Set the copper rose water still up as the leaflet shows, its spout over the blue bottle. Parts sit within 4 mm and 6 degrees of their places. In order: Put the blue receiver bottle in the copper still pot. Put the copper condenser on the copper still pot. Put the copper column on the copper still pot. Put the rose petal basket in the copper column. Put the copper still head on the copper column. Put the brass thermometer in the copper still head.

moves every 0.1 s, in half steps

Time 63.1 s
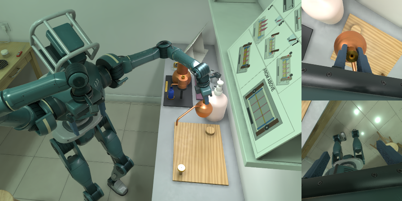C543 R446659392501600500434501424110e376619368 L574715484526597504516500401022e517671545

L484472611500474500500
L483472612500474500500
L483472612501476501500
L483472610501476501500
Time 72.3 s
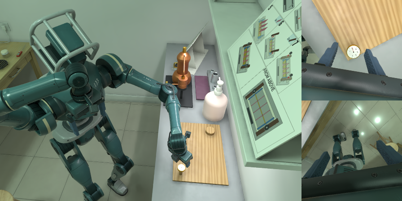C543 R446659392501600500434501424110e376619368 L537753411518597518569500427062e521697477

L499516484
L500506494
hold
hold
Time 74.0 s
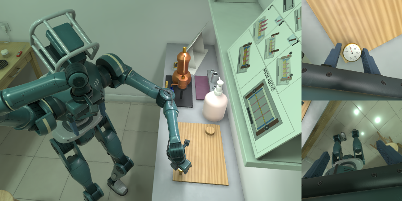C543 R446659392501600500434501424110e376619368 L537763409519597517569499427043e518701474

L500500500500500500460
L500500500500500500490
L500500500500500500490
L500500500500500500490
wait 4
L500478500
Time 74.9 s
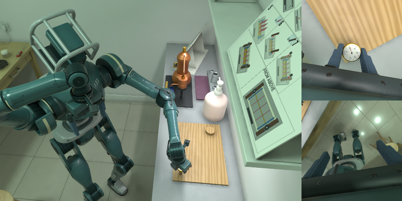C543 R446659392501600500434501424110e376619368 L537763409519597517569499427038e518701474

L500452500
L500424500
L501412507
L502416536
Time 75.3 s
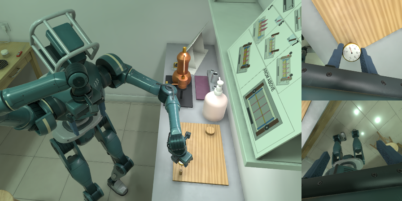C543 R446659392501600500434501424110e376619368 L537747410519597517568499427038e520695475

L506430570
L509446594e533464594
L510454604e530450602
L508462608e521454607
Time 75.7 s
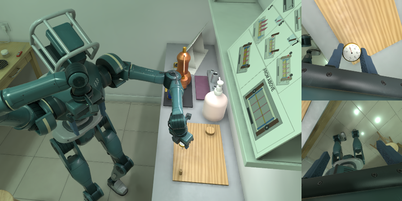C543 R446659392501600500434501424110e376619368 L539736429520597517568498427038e527687493

L510466610e510476607
L510468610e501482606
L510468610
L510466610501500501500
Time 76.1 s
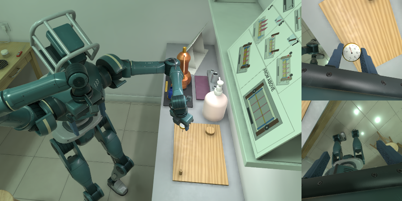C543 R446659392501600500434501424110e376620368 L541729452520597517568499427038e528682516

L511464608
L511466608
L510466607
L510466607501500501500
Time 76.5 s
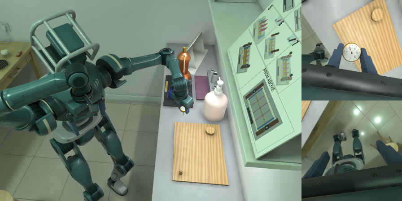C543 R446659392501600500434501424110e376619368 L544721475520597517568499427038e522679537

L508466608
L511464608
L510464607
L510466607
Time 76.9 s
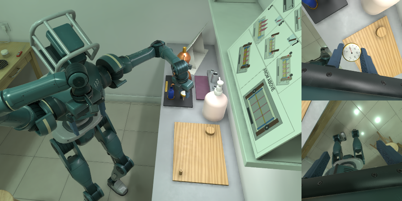C543 R446659392501600501434501424110e376619368 L546714497519597517568499427038e511677555

L510466607
L510466607
L511464608
L511464608
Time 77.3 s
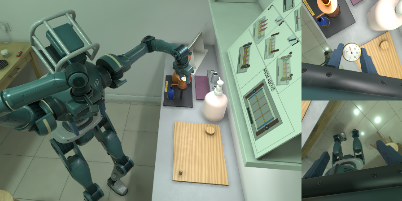C543 R446659392501600500434501424110e376619368 L549707520519597517568500427038e497677568

L510466607e444494537
L510466607501498501500e444482531
L510466607e446470527
L510466607e443458524
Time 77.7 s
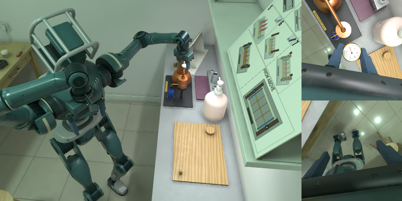C543 R446659392501600500434501424110e376618368 L551700543518597517569500427038e485673575

L511464608e447454518
L511462608e451448511
L511462605e460452506
L511462605501500499500e470450500
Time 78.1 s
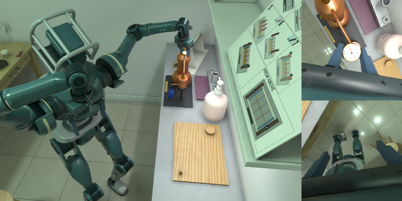C543 R446659392501600500434501424110e376619368 L553692565518597517569500427038e475663578

L511464605
L511466608
L510470607
L509480594501500499500
